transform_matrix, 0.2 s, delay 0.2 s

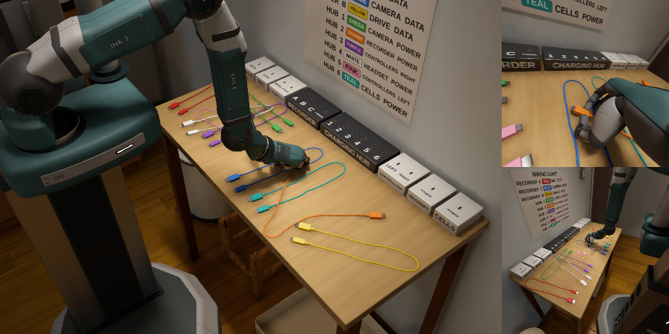R 158 518 -4, -31 31 -90, 70 72 0, 1, tips 17 35 105, 19 58 107, 7 44 63. Base. Camera 914 -87 897, -62 39 -68, 57 82 -5
matrix: -0.644 0.699 -0.311 0.158 0.628 0.715 0.306 0.518 0.436 0.002 -0.900 -0.004; gripper: 0.001; thumb: 0.017 0.035 0.105; index: 0.019 0.058 0.107; middle: 0.007 0.044 0.063
base: 0.000 0.000 0.000

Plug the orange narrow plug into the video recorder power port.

matrix: -0.447 0.815 -0.368 0.157 0.626 0.579 0.523 0.520 0.639 0.004 -0.769 -0.006; gripper: 0.000; thumb: 0.018 0.039 0.104; index: 0.019 0.053 0.105
